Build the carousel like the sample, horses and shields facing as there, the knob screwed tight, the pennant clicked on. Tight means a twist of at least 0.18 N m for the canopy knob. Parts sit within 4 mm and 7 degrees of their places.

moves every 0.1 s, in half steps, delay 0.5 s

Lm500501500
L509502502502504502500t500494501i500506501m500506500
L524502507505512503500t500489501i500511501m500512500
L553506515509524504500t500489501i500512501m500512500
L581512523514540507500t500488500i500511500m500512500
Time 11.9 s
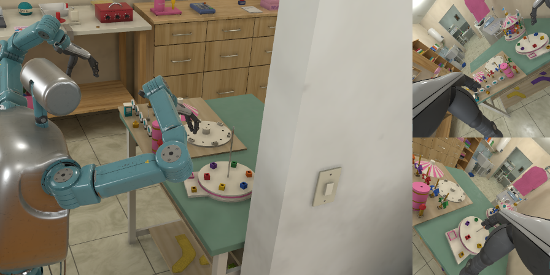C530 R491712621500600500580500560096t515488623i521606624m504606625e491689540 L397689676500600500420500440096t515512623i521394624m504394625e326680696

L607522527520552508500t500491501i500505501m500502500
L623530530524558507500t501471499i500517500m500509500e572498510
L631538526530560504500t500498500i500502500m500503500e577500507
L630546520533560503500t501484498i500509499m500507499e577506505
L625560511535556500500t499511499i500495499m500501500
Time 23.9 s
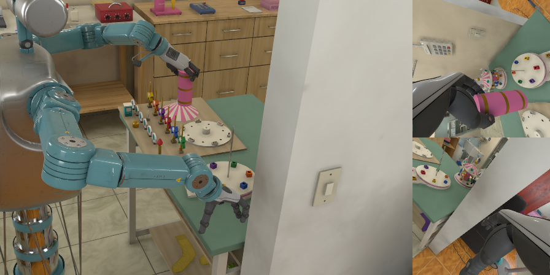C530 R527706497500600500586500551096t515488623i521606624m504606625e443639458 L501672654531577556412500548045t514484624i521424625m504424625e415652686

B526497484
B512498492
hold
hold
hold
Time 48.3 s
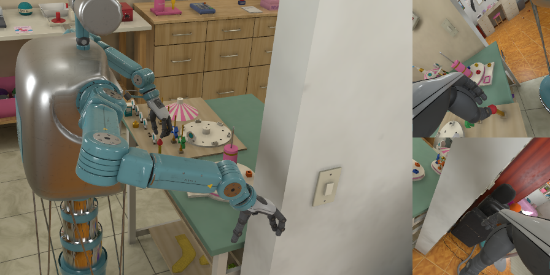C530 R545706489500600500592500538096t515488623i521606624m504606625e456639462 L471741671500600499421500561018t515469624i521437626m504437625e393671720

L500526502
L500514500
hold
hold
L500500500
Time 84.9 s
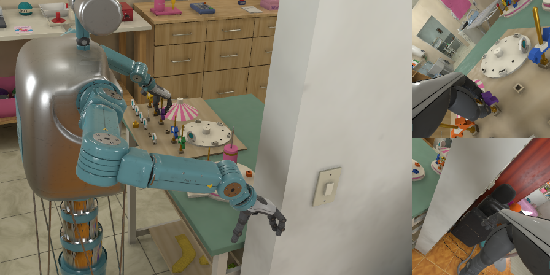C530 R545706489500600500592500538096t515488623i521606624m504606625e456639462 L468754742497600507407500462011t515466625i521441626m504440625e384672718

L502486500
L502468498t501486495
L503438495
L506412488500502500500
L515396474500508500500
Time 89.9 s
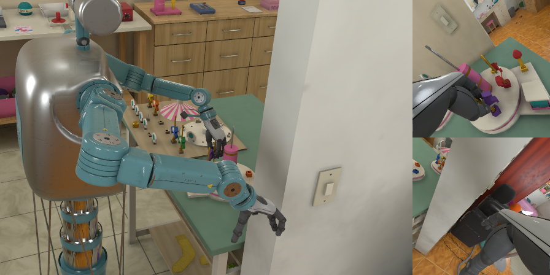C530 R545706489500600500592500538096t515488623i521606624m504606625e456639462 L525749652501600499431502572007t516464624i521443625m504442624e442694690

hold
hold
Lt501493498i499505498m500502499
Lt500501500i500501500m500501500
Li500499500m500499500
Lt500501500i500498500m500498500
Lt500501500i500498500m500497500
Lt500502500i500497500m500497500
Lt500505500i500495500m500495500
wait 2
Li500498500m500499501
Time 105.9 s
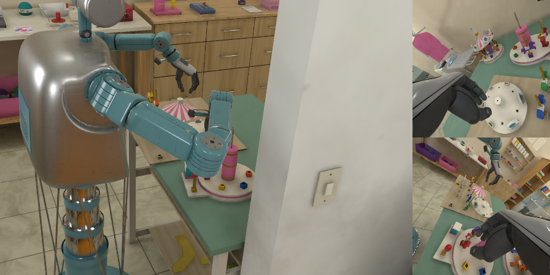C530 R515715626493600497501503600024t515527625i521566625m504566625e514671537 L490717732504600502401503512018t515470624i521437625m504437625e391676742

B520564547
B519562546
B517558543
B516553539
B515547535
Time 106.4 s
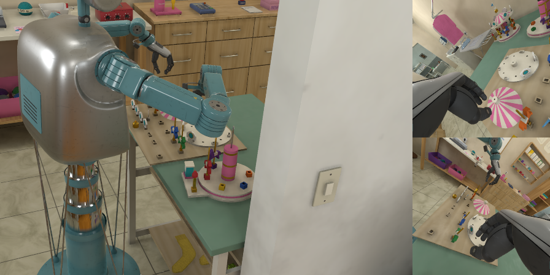C530 R501715680494600496484503599024t515527625i521566625m504566625e516671592 L458717780503600502400503494018t515470624i521437625m504437625e358676772

B513540530
B510531524
B508523517
B505514510
B502506504
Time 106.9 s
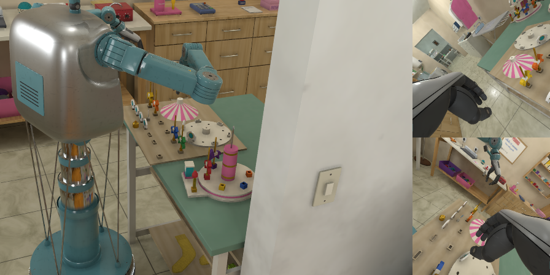C530 R482715723495600495469503595024t515527625i521566625m504566625e511671633 L425717815503600503402504479018t515470624i521437625m504437625e331676790

hold
hold
hold
hold
R497502503502492498500
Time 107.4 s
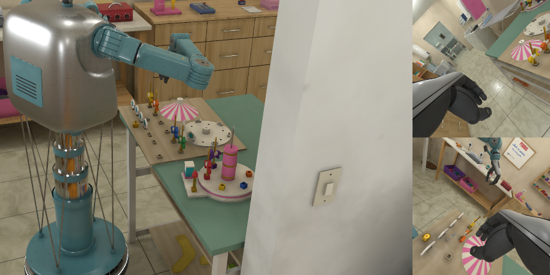C530 R469715745496600494462503592024t515527625i521566625m504566625e505671658 L404717833503600503404504471018t515470624i521437625m504437625e313676799

R495504505505482493500
R492508510507468486500
R489510515512452481500
R486514518519438477500
R484516518526428478500
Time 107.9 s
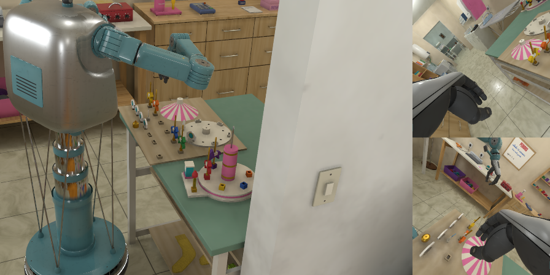C530 R469715745495600495462503592024t515527625i521566625m504566625e505671658 L404717832503600503404503471018t515470624i521437625m504437625e313676799

R482518518528424479500
R484518520531424483500
R486518520534422486500
R490518519535422492500
R490520519536422496500
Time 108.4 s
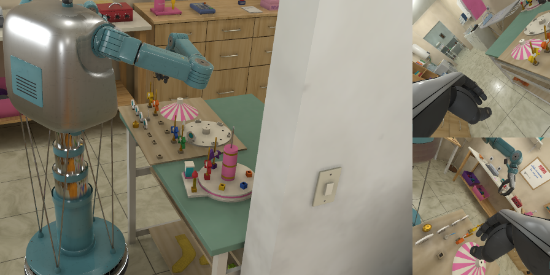C530 R467717749510599508429502570024t515527625i521566625m504566625e504673663 L404717832503600503404503471018t515470624i521437625m504437625e313676799

R492520520537424500500
R492522520534432505500
R494526518526444506500
R496530511515464505500
R499528504e492508512
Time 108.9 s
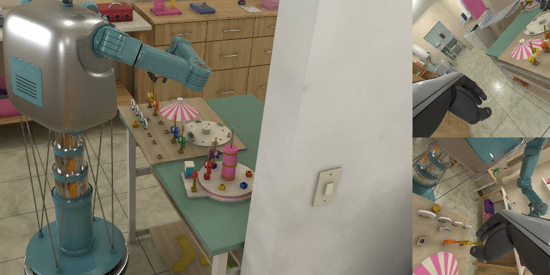C530 R463721754507592539401501516024t515527625i521566625m504566625e502677666 L404717832503600503404503471018t515470624i521437625m504437625e313676799

R500518500
R502506500502500500500
hold
R500500500
hold
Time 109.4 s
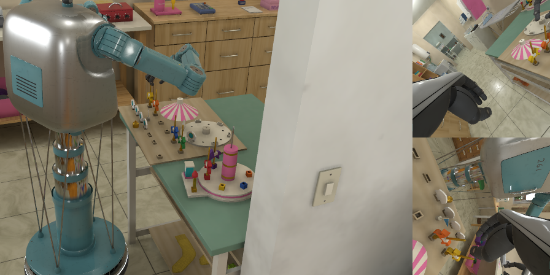C530 R461728759476579557407499463024t515527625i521566625m504566625e498685674 L404717833503600503404503471018t515470624i521437625m504437625e313676799

hold
hold
R500510500500498498500
R502522500500496498500
R500542500
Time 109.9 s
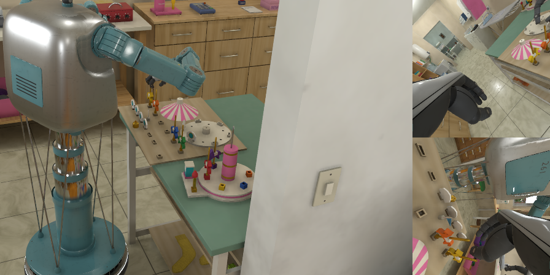C530 R461729759476578558407500462024t515527625i521566625m504566625e498685674 L404717832503600503404503471018t515470624i521437625m504437625e313676799

R500558502
R499570504
R497572505
R497564505
R498550502
R498536502
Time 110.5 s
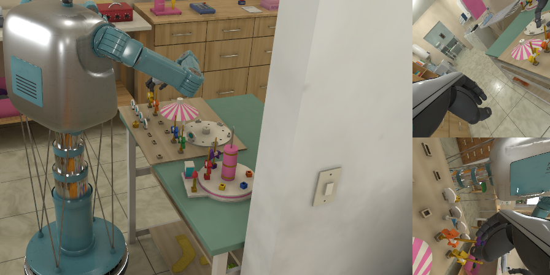C530 R461737759476579557408501460024t515527625i521566625m504566625e496688675 L404717832503600503404503471018t515470624i521437625m504437625e313676799

R498526502e496504509
R498514500
hold
hold
R500500500
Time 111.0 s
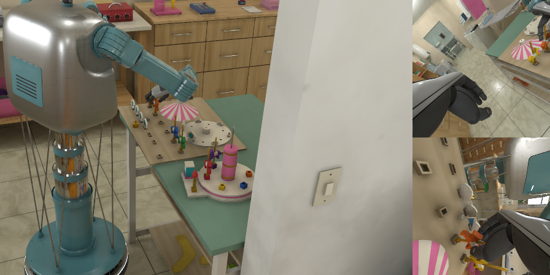C530 R460751760476578557408500460024t515527625i521566625m504566625e491693678 L404717832503600503404503471018t515470624i521437625m504437625e313676799

hold
Rt500506500i500495500m500496500
hold
Rt500506500i500495500m500496500
Rt500505500i500494500m500495500
Rt500505500i500495500
Rt500505500i500494500m500495500
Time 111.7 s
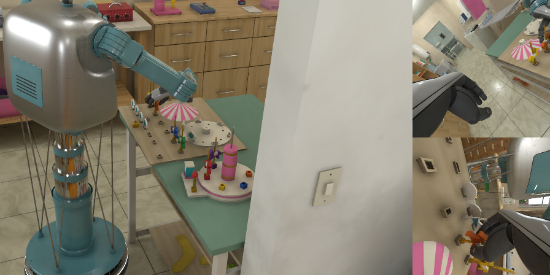C530 R460754761476579557408501461024t515527625i521566625m504566625e491694679 L404717832503600503404503471018t515470624i521437625m504437625e313676799

Rt500500499i500499499m500495500
Rt500505498i500496498m500499499
Rt501511496i500494497m500499498
Rt501517495i499491497m500498498
R502492500i499490497
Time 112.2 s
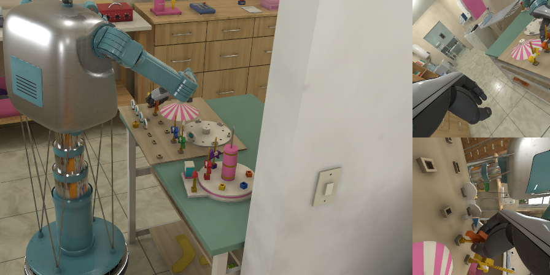C530 R460754761476579557408501461010t515534625i521559626m504560625e491694679 L404717832503600503404503471018t515470624i521437625m504437625e313676799

R502480500m500496499
R505454495500502500500
R509426486500506500500
R525420466500522500500
R545434437498546500500
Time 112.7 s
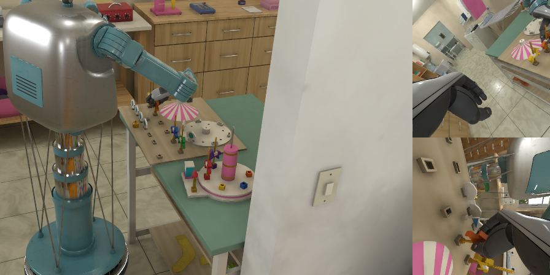C530 R460754761476579557408501461008t515536624i521558625m504559625e491694678 L404717832503600503404503471018t515470624i521437625m504437625e313676799

R564458412498568500500e533450347
R574478399498580500500e519436336
R577488397498584502500e502424346
R580492398498584502500e492410362
R572492410498576500500
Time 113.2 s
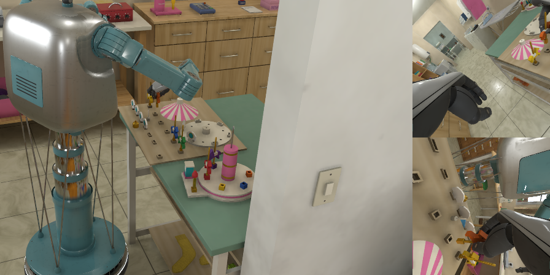C530 R463741757480579559406501467007t515536624i521558626m504559625e496689671 L404717833503600503404503471018t515470624i521437625m504437625e313676799

R556494430500560500500
R543494447500546502500
R540496452500542502500
R539496454498540500500
R535496457498538500500
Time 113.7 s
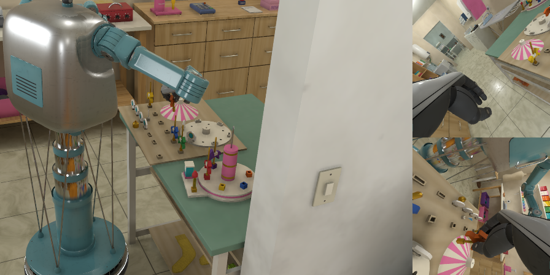C530 R485734730525580554409501541007t515536624i521558626m504559625e499667628 L404717832503600503404503471018t515470624i521437625m504437625e313676799

R534498460500536500500
R534498462500534502500
R534496462500534502500
R544494451500544500500
R564494430500564500500
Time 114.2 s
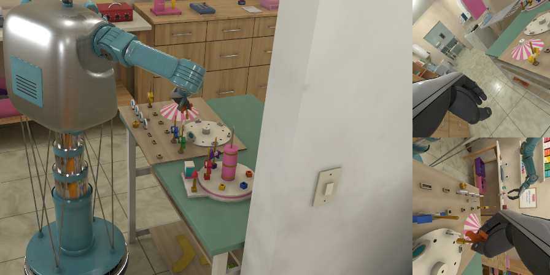C530 R497733715544580539433501574007t515536624i521558626m504559625e495655618 L404717832503600503404503471018t515470624i521437625m504437625e313676799

R581492412500580502500
R587490405500586502500
R589490404500588502500
R589492404500588502500
R591492402500586502500
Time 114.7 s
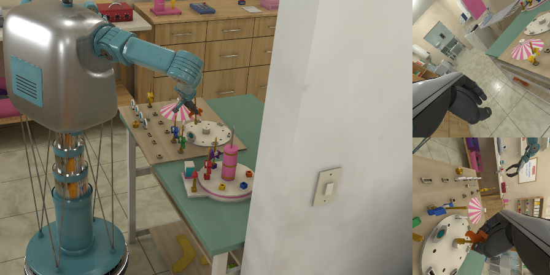C530 R507732703555581521462501593007t515536624i521558626m504559625e492647613 L404717832503600503404503471018t515470624i521437625m504437625e313676799

R593492401500586502500
R593492401500586502500
R593494401500586502500t503514495m500495497
R588500407500580500500
R578512419500572500500
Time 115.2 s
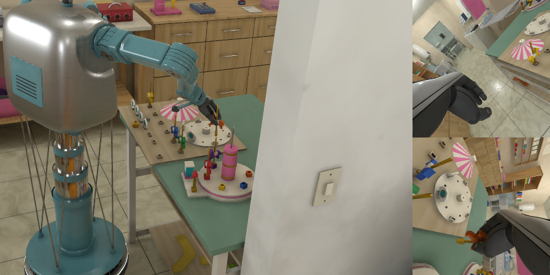C530 R530730677553582479537500593007t515536624i521558626m504559625e489641610 L404717832503600503404503471018t515470624i521437625m504437625e313676799

R562532437502556500500
R540558460500536500500
R522570479500520500500
R508558492
R502536498500502500500
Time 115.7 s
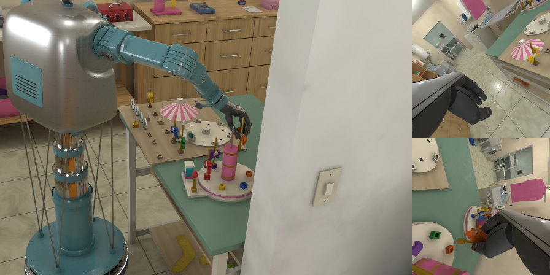C530 R550729652527583451587500549007t515536624i521558626m504558625e490644611 L404717832503600503404503471018t515470624i521437625m504437625e313676799

hold
R498506502
hold
hold
hold
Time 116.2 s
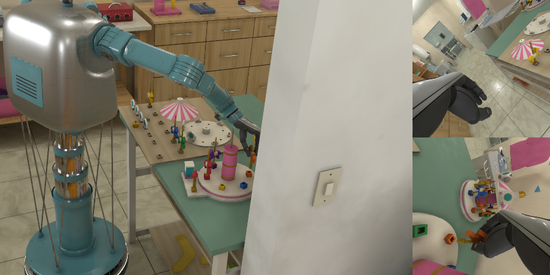C530 R559741642511583446598500521007t516536624i521558626m504558624e495654617 L404717832503600503404503471018t515470624i521437625m504437625e313676799

R500500500502500500500
R500500498506498499500t501514495i499489496m501496499
R498500498508498498500
R498500498508498498500
R498504498506498499500
R500506498
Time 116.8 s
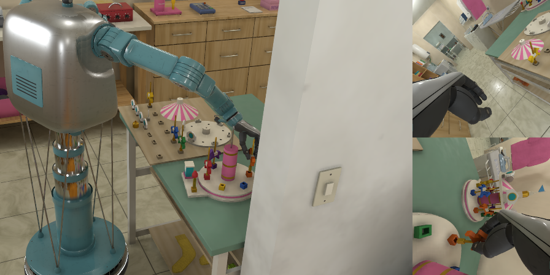C530 R559743642511583446598500521007t516536624i521558626m504558624e495655618 L404717832503600503404503471018t515470624i521437625m504437625e313676799

R500508500
R500510502
R500512500
R500512500
R500510500
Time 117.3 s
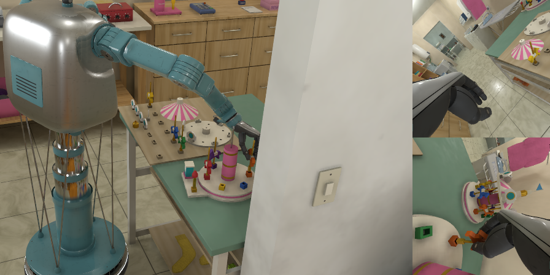C530 R559744642513586451597498522007t515536624i521557626m504559625e495654617 L404717832503600503404503471018t515470624i521437625m504437625e313676799

R500510500
R500510500
R498510500
R500510500
R500510500
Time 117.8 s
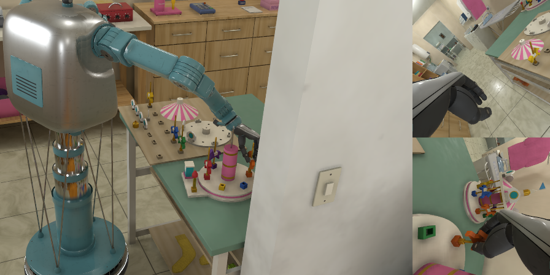C530 R559747642513586451597498522007t515536624i521558626m504559625e495656618 L404717832503600503404503471018t515470624i521437625m504437625e313676799

R500508500
hold
R500500500
hold
hold
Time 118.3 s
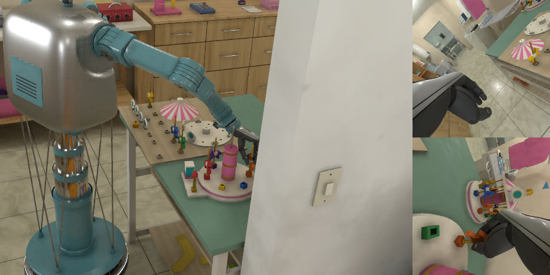C530 R559749642513586451597498522007t515536624i521557626m504559625e496657618 L404717832503600503404503471018t515470624i521437625m504437625e313676799

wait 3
Rt502511497i500492497m500497499
Rt501504499i500497499m500499499
Rt500499500i500501500m500501500
Rt500499500i500502500
Rt500498500i500502500m500502500
R500500498t500498500i500502500m500503500
Rt500494500i500506500m500506500
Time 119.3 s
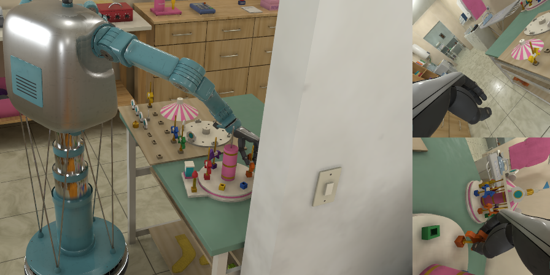C530 R559749642513586451597498522008t515536624i521557626m504559625e496657619 L404717832503600503404503471018t515470624i521437625m504437625e313676799

Rt500495500
Rm500503500
hold
R500498500t501500500
R500486500
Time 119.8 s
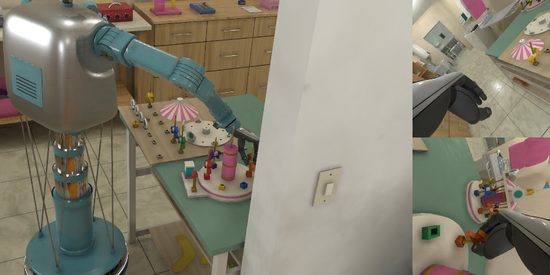C530 R559749642513586451597498522015t514532625i521561626m504563625e496657618 L404717832503600503404503471018t515470624i521437625m504437625e313676799

R500468500
R500436500
R500408502
R500388500
R498380502
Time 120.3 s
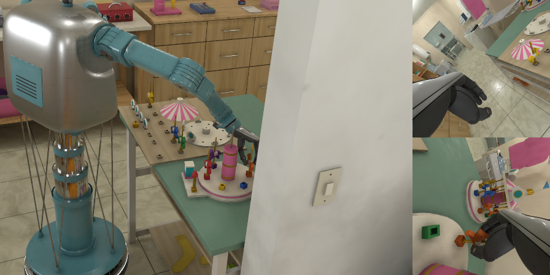C530 R559748642513586451597498522022t515528625i521565626m504566625e495656618 L404717832503600503404503471018t515470624i521437625m504437625e313676799

R492376508502494502500
R484378518502486502500
R470386531503474503500
R455400547503462505500
R437422565506446507500e448454471
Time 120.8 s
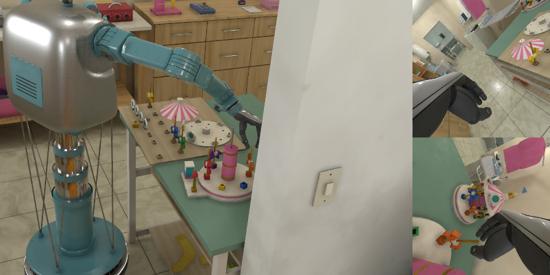C530 R559725642513586451597498522022t515528625i521565626m504566625e491643611 L404717832503600503404503471018t515470624i521437625m504437625e313676799

R420448582507432511500
R412480593505424513500
R409506598505420513500
R408528601503418514500
R409538598501420514500
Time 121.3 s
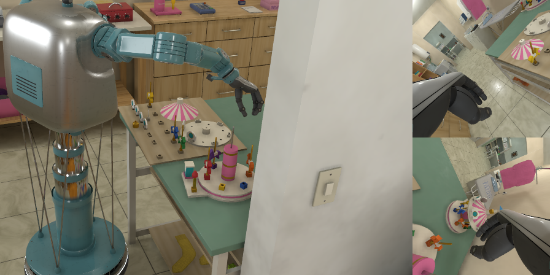C530 R550697652523588459588500548022t515528625i521565626m504566625e479628604 L404717832503600503404503471018t515470624i521437625m504437625e313676799

R411542598499420515500e538514524
R411544598499420515500e553534533
R412544600497420515500
R409544598495422513500
R408542594495422513500
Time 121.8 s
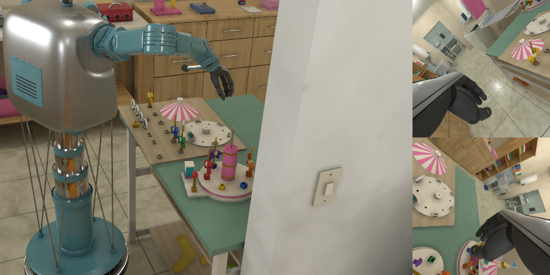C530 R527699678535592482536505593022t515528625i521565626m504566625e476624603 L404717832503600503404503471018t515470624i521437625m504437625e313676800

R408538594494422512500
R406536593494424512500
R404536593494424512500
R404534591492426510500e528638635
R399534590492426510500
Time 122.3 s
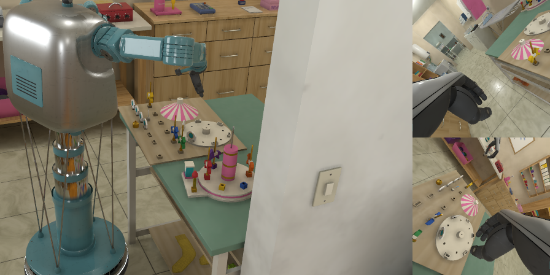C530 R504709703529596501466509594022t515528625i521565626m504566625e491640613 L404717832503600503404503471018t515470624i521437625m504437625e313676799

R399532590492428510500
R397532589490430510500
R395530589488430509500
R395530587489430507500
R400534584489434505500
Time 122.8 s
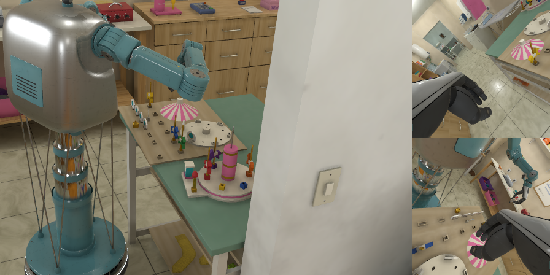C530 R478719727515598510414508551022t515528625i521565626m504566625e501676643 L404717832503600503404503471018t515470624i521437625m504437625e313676799

R410544575489442505500
R427556559492454502500
R446570543494466501500
R465580528496478501500
R479584517498486500500
